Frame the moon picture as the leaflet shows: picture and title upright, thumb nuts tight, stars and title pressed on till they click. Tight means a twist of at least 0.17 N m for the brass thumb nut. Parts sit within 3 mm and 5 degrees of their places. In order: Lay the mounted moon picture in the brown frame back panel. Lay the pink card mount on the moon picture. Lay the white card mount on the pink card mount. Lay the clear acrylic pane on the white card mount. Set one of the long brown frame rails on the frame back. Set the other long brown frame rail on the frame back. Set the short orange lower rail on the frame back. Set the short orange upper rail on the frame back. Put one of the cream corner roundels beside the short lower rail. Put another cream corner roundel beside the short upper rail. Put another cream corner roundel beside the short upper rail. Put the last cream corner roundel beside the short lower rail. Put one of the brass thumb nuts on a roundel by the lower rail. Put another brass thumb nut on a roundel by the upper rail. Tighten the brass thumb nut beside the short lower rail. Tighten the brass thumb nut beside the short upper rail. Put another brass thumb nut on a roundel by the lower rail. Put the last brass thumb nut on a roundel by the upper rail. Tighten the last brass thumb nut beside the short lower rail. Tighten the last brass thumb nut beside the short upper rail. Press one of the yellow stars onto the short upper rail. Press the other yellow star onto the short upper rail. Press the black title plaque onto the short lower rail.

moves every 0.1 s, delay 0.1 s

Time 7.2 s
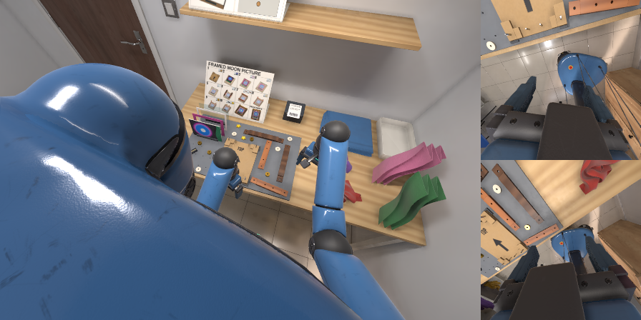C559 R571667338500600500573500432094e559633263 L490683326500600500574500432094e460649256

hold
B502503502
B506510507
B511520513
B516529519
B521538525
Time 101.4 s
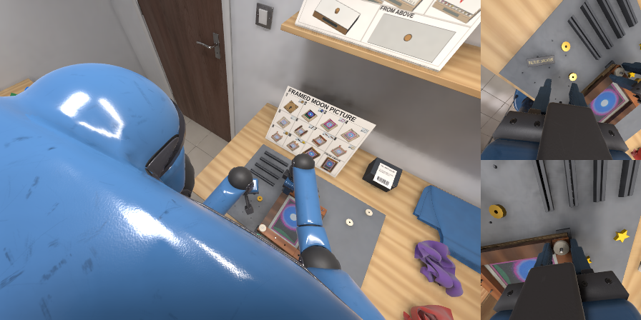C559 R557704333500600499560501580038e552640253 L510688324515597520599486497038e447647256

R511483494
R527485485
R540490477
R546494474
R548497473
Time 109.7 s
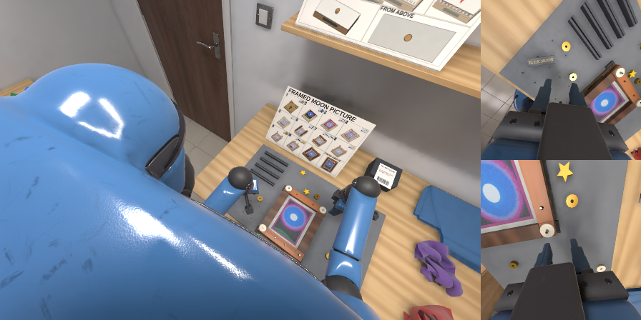C559 R603697308500600500560500580038e565646236 L510688324515597520599486497038e447647256

R551499500
R551501500
R551502500
R549506500
R544512500
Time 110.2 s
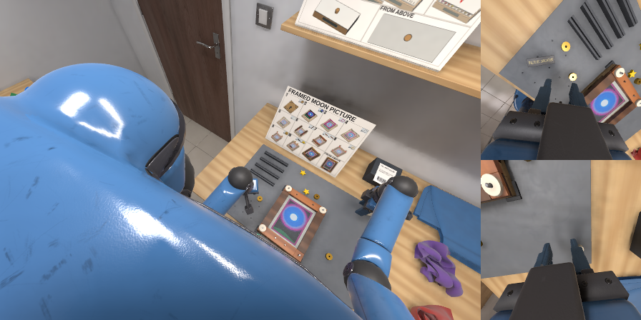C559 R631697308500600500560500580038e580639245 L510688324515597520599486497038e447647256

R536515500
R525513500
R514509500
R505504500
hold
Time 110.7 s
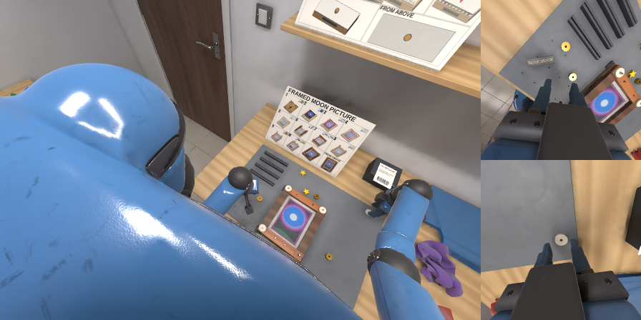C559 R646704307500600500560500580038e591629251 L510688323515597520599486497038e447646256

hold
hold
hold
R500505501500501500509
R500510501
R500513501
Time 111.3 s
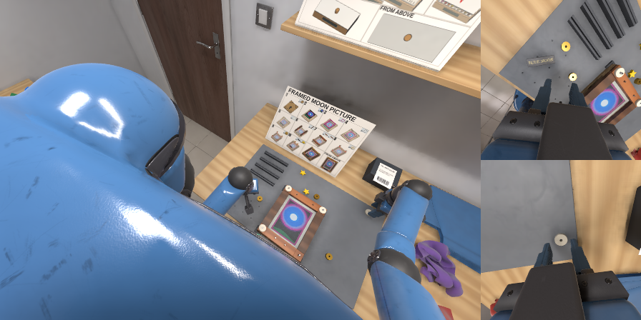C559 R646705307500600500560500580038e592629251 L510688324515597520599486497038e447647256

R500515501
R500514500
R500510500
R500504500
hold
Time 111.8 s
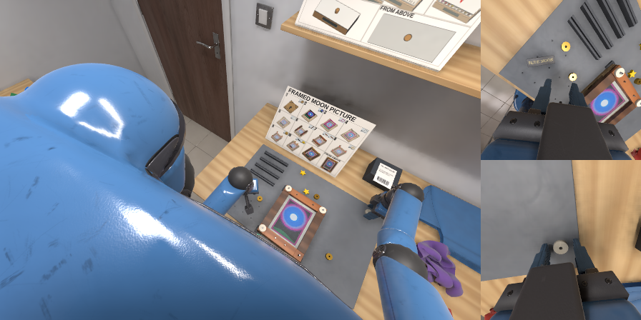C559 R646712308500600500561500580047e594626253 L510688323515597520599486497038e447647256

hold
R500500500500500501460 L500500500500500500505
R500500500500500501460
R500500500500500500460
hold
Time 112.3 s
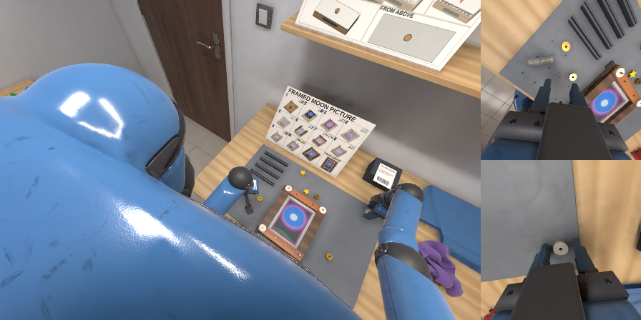C559 R646712308499600500561500580047e595625254 L510688324515597520599486497043e447647256

R500499500500500500465
hold
R500495499 L502501499498496500500
R498486499 L507505500496490500500
R490483495 L512509500493483501500
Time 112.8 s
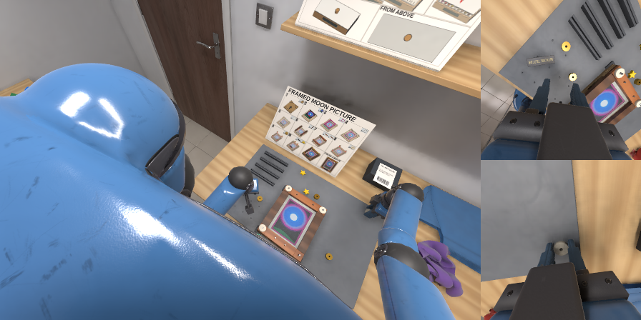C559 R646711308500600500561500580029e594626253 L511688323514597519599486500043e448647256

R477485489 L515512501491476501500
R466487483 L517514501490472502500
R458487479 L519520500490470503500
R453489476 L520524500490470504500
R449491475 L515522500492477503500
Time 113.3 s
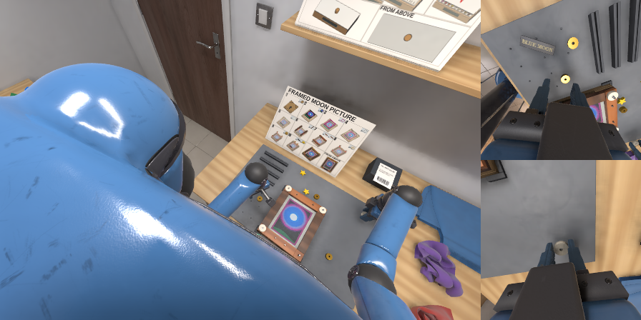C559 R632703301500600500561500580029e580641241 L519696324505600507589492545043e457651268

R449493475 L509517500496486502500
R449495475 L503510500499494501500
R448496475
R448496474
R449495474
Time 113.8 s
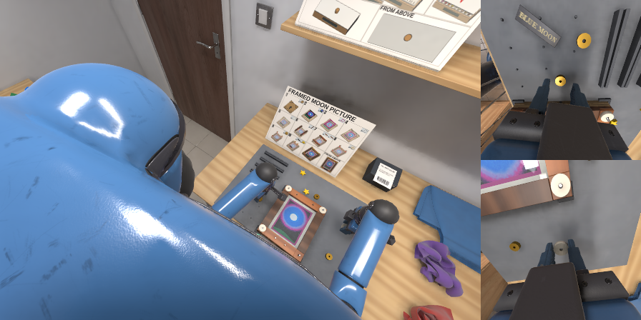C559 R605699288500600500561500580029e560651222 L524704324500600500576500566043e462652273

R449496475
R449496475
R449496475
R449496475
R451496476
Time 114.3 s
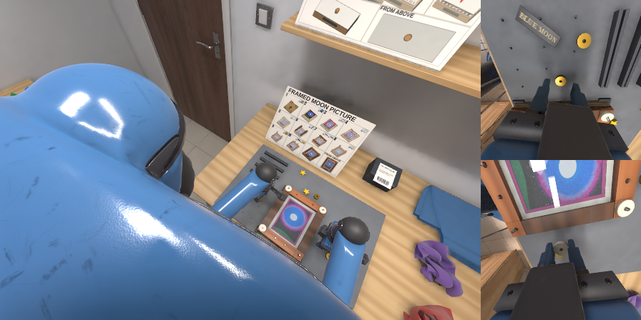C559 R577696274500600500561500580029e547653201 L524704324500600501576500565043e462652273

R456498478
R470504485
R484510492 L501500500
R494509497
hold
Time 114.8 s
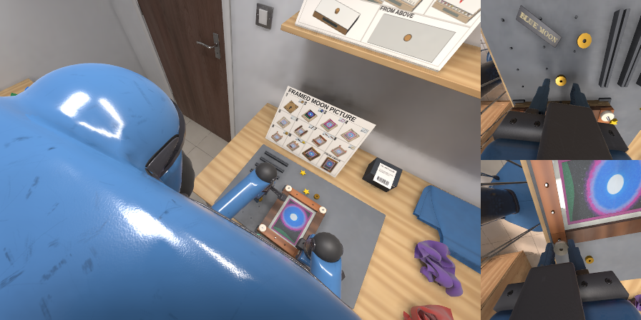C559 R559697265500600500561500580029e547651187 L524703324500600501576500565043e462652273

hold
hold
hold
hold
R499502500500500499500
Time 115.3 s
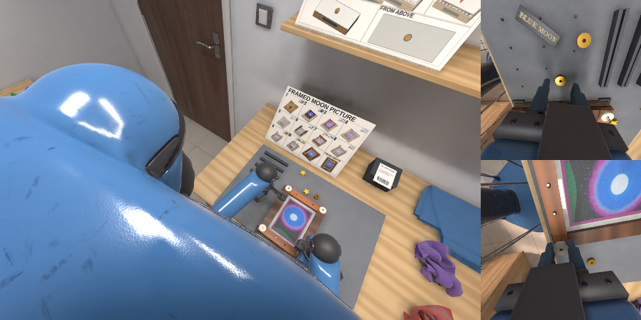C559 R558698264499600500561500580029e546650186 L524704324500600501576500565043e462652273

R499504500
R500504500
R500504500
R500505500
R500505500
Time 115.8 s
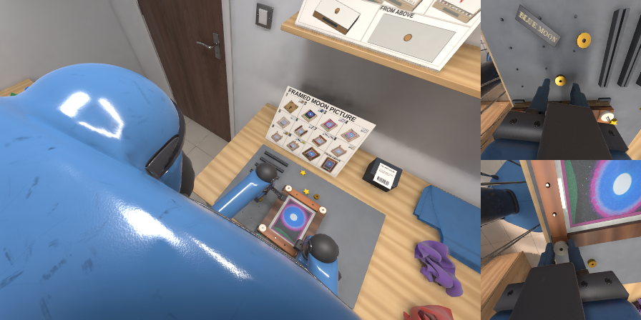C559 R558700264500600500561500580029e547650186 L524704324500600501576500565043e462652273

R500504500
R500504500
R500505500
R500505500
R500504500
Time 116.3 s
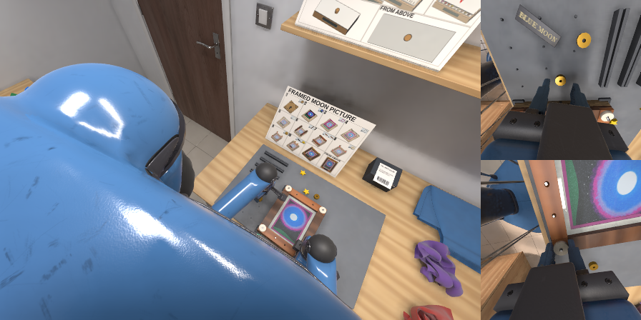C559 R558703264500600500561500580029e547650185 L524704324500600501576500565043e462652273

R500503500
hold
hold
R500500500
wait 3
R500500500500500500515 L500505500499496500500
R500500500500500500509 L500510499499494500500
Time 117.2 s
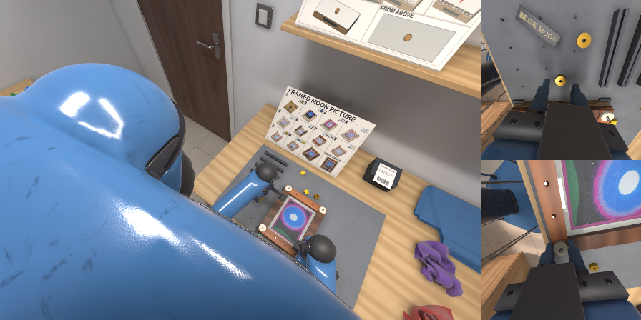C559 R558704264500600500561500580029e547650185 L524704324500600501576500565043e462652273

L501514499500494500500
L500516499500496500500
L500514500500498499500
L500510500
L500505500500500500500
